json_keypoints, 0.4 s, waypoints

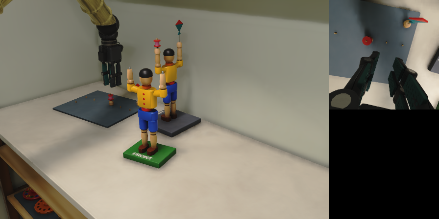R 889 -185 141, -2 0 -100, -20 -98 0, 31. Base. Camera -172 -1106 598, 78 49 -39, 52 -85 -3
{"arm": {"points": [891.0, -184.8, 260.7, 894.1, -160.0, 140.7, 883.9, -209.5, 140.8]}, "base": [0.0, 0.0, 0.000]}

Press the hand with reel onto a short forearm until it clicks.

{"arm": {"points": [926.4, -132.6, 213.8, 929.2, -107.5, 93.8, 922.9, -157.7, 93.8]}, "base": [-0.1, 0.2, 0.000]}
